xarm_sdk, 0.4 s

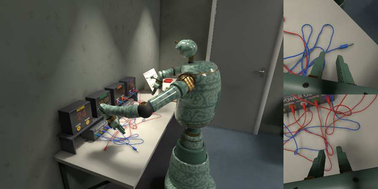R 411 -167 212, 41 0 -91, 1 -100 0, 26. L 426 417 127, -43 -32 -84, -59 81 -1, 26. Base. Camera -93 1262 753, 38 -86 -34, -92 -40 -2
right.set_servo_cartesian([411.4, -167.0, 211.8, 179.7, -23.9, 0.5])
right.set_gripper_position(201)
left.set_servo_cartesian([425.6, 416.9, 126.5, -179.3, -32.5, -144.1])
left.set_gripper_position(201)
base.move(0.0, 0.0, 0.0)

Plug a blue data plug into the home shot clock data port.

right.set_servo_cartesian([411.3, -167.1, 211.8, 179.7, -24.0, 0.5])
left.set_servo_cartesian([382.7, 439.3, 105.4, -179.8, -33.4, -171.1])
base.move(-0.2, 0.0, 0.0)
